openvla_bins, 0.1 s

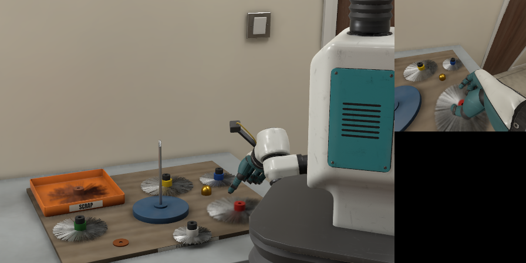R 100 141 1659, -51 76 41, 30 -29 91, 28, tips 15 17 124, 15 77 126, 6 43 74, -10 40 66, -21 39 60. Base. Camera 1468, 0 -96 -29

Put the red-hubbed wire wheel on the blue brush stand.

131 134 128 128 128 128 73 128 128 128 128 128 128 128 128 128 128 128 128 128 128 128 128 128 128
